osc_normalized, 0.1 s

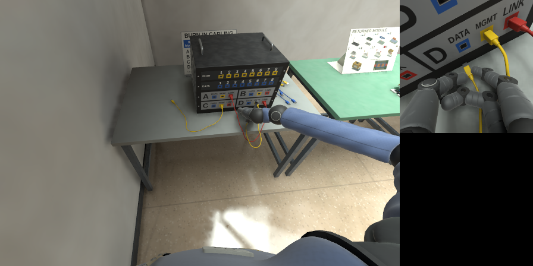R 893 -404 814, 75 -12 -65, -41 -85 -32, 0, tips 0 -7 169, 15 19 177, -15 -25 119. Base. Head -7 49. Camera 132 -17 1564, 64 -8 -76, -13 -99 0

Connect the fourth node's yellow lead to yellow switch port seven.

[-0.039, -0.003, 0.045, 0.000, 0.000, 0.000, 1.00, 0.000, 0.000, 0.000, 0.000, 0.000, 0.000, 0.000, 0.000, 0.000, 0.000, 0.000, 0.000, 0.000, 0.000]
